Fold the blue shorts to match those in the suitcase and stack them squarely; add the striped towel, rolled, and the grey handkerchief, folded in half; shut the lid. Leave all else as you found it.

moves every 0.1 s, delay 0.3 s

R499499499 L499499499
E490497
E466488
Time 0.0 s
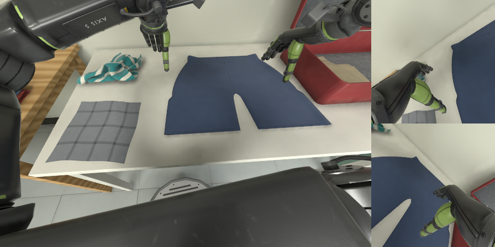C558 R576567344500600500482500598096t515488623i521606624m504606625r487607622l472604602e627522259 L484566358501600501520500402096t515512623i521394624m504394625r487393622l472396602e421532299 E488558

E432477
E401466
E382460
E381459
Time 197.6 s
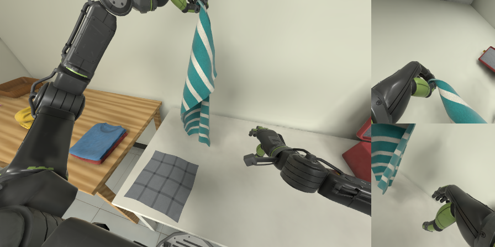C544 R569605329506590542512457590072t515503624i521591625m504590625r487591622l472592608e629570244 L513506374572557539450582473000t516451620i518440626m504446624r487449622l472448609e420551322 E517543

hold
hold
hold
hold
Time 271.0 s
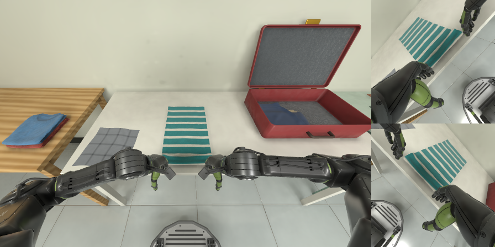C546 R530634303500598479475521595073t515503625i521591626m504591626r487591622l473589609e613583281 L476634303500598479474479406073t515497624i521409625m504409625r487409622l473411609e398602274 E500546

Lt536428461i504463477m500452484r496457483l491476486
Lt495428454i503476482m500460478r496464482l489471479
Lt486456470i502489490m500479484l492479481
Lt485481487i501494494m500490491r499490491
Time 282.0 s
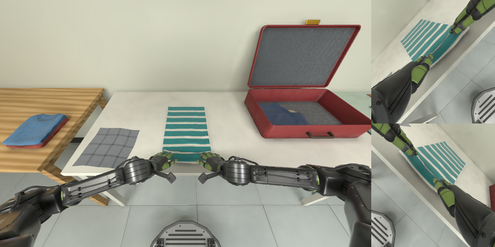C546 R530650312497600491475508597029t555604575i527643597m504653602r483645597l460623585e613589277 L477649313503600491474492404028t555396574i527357597m505349605r482355598l460379587e397605268 E500546

R500502506505500501500 L500502506504500499500
R500502506504500502500 L500502506504500499500
R500502506504500502500 L500502506504500499500
R500502506504500501500 L500503506504500499500
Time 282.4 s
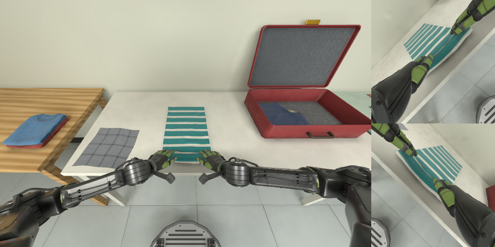C546 R530651316495600499475500597029t555604575i527643597m504653602r483645597l460623585e613591276 L477650317505600499473500404028t555396574i527357597m505349605r482355598l460379587e396606267 E500546

R500503506504500501500 L499503506504500499500
R499503506504500501500 L500503505504500498500
R500503505504500501500 L500503505504500498500
R500502504503500501500 L500502504504500499500
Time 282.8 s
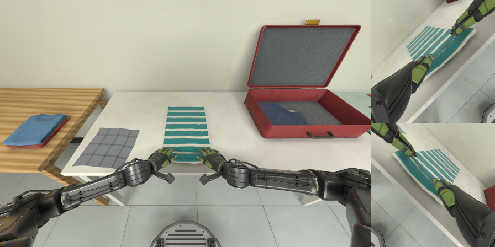C546 R530652319493600504475494597029t555604575i527643597m504653602r483645597l460623585e613592275 L477652320506600504473506404028t555396574i527357597m505349605r482355598l460379587e396606265 E500546

R500502503502500501500 L500501503
L500501501501500500500
R500500500501500500500
R500499499 L500499499
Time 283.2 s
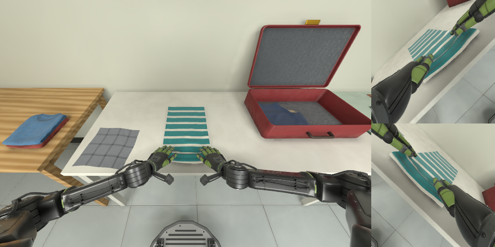C546 R530654322492599509475489596029t555604575i527643597m504653602r483645597l460623585e613593274 L477653323508599510473512404028t555396574i527357597m505349605r482355598l460379587e396607264 E500546

hold
hold
hold
R500493501501500500500e501496503 L500493501502500500500
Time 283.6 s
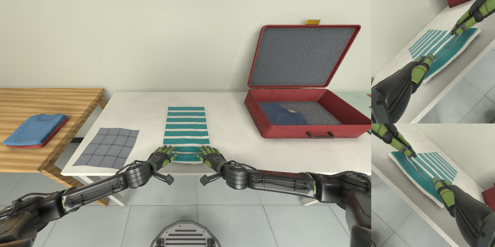C546 R530654322492599510475488596029t555604575i527643597m504653602r483645597l460623585e613593274 L477653323508599510473512404028t555396574i527357597m505349605r482355598l460378587e396607264 E500546

R500486503503501500500e502494503 L500487502503499499500e497496503
R500481506504502502500e502495502 L499481505504497497500
R499477509505504504500e502497500 L500477509505496496500
R498477512506507505500e499499502 L502477512506493495500
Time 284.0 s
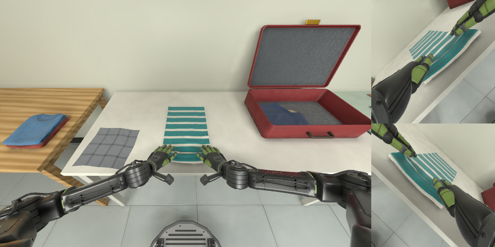C546 R530652323492599512475487596029t555604575i527643597m504653602r483645597l460623585e613592274 L477651323508599512473514405028t555396574i527357597m505349605r482355598l460378587e396607264 E500546

R496479514505509506500 L504479514505491494500
R494482518505510506500 L505483516505490493500
R493484519505510506500 L507484519505490493500
R494489516504508505500 L507489516504492495500
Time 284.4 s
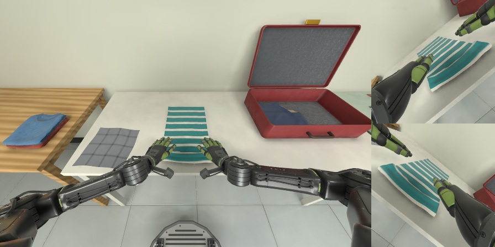C546 R528642329486597521486477596029t555604575i527643597m504653602r483645597l460623585e613591275 L478641329514597521485523404028t555396574i527357597m505349605r482355598l460378587e396607266 E500546

R495493512503506504500 L505493511503494497500
R497496506 L503496505
L501498501
hold
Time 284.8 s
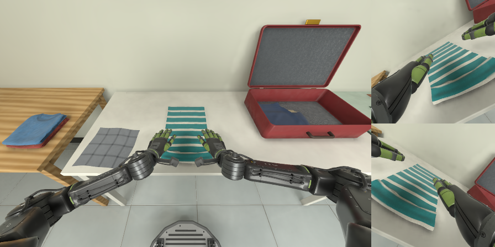C546 R526637336482594528500471596029t555604575i527643597m504653602r483645597l460623585e610594278 L481637336519594529499530404028t555396574i527357597m505349605r482355598l460378587e402610267 E500546

hold
Lt503501501i500501502
Lt519518512i498509510m499504503r501502502
Lt521547530i496521519m499519513r502511510l502501501
Lt499575544i495529522m499534517r503520516l505507508
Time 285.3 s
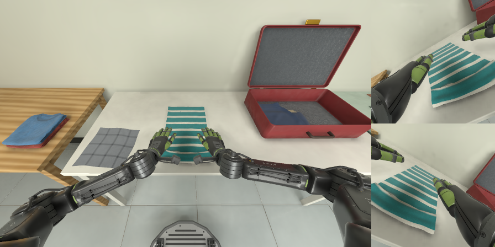C546 R525637337482594529500471596029t555604575i527643597m504653602r483645597l460623585e609594278 L481636337519594529499530405028t555396574i527357597m505349605r482355598l460378586e402611268 E500546

Lt456588538i496527516m500535512r504528518l509512511
Lt446569520m500520506r503526513l509513511
Lt460538503m500510501l506509507
Lt483517497m500505500
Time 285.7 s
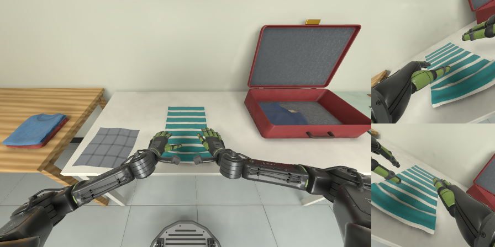C546 R525637337482594529500471596029t555604575i527643597m504653602r483645597l460623585e609594278 L481636337519594529499530405072t560472621i522387621m504383624r485377615l466386595e402611268 E500546

Lt490507498i500501501l501502502
Rt504498501i500499502 Lt494503499
Rt519481511i498491510m500494506r500498503
Rt521453530i496479519m500483515r502489511l502497504
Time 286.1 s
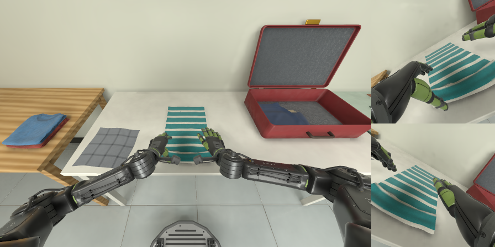C546 R525637337482594529500471596029t555604575i527643597m504653602r483645597l460623585e609594278 L481636337519594529499530405096t520510624i521393624m504394625r487393621l471395602e402611268 E500546

Rt499426543i495471522m500467520r503480516l505492510
Rt455412538i496473516m500467515r504471518l509485514
Rt446432520m500477508r503481511l509485512
Rt460462503m500486502r502483507l506491507
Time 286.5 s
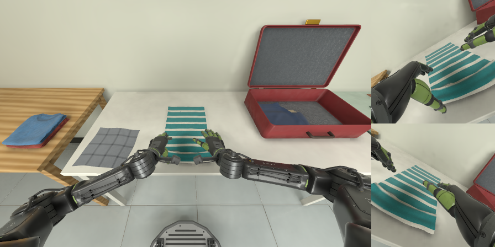C546 R525637337482594529500471596047t577572595i524628612m504641614r484638605l462621588e609594278 L481636337519594529499530405096t516512623i521396625m504394625r487393621l472396602e402611268 E500546

Rt483483497
Rt490493498l501499501
Ri500499500
hold
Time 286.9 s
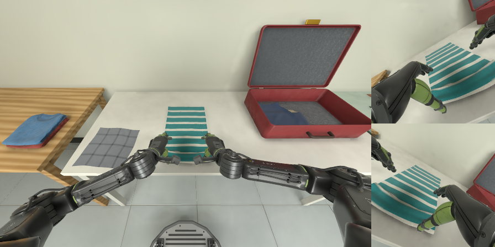C546 R525637337482594529500471596096t521491624i521607624m504607625r488608621l471605602e609594278 L481636337519594529499530405096t515512623i521396625m504394625r487393621l472396602e402611268 E500546

R500501500t499504501i500496501m500496500r500497500l500498501 L500501500t500497501i500501501m500502501r500503500l500502501
R500505500501500500500t500502501i500498501m500497500 L500506502501500499500t500491503i500504502m500504501
R500509500502500500500t500505501i500495501m500499500r500496500l500497502 L500510503t500498500i500502500m500501500r500505500l500503502
R500511500t500503501i500497501m500497501 L500511503502500500500t500488503i500507502m500505500
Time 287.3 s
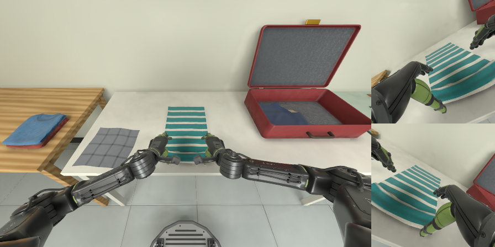C546 R525637337482594529500471596096t515489623i521604624m504606625r488606622l472604603e609594278 L481637337519594529499530405096t516511623i521396625m504394625r487394621l472396603e402611268 E500546

R500511500502501501500t500504501i500498501m500498501r500496500l501496502 L501510502t499500500i500499500m500503500r500504500l501500500
R500510500t500513503i500493502m500495501 L500510502502500500500t499499500i500498499m500504500r500503500l501503501
R500511499502500500500t500502500i500496500m500496500r500495500l500498501 L500510501t500501499m500504500r500504500l500504502e501502497
R500511499t500500499 L500511500502499500500t500499499m500504500e501502497
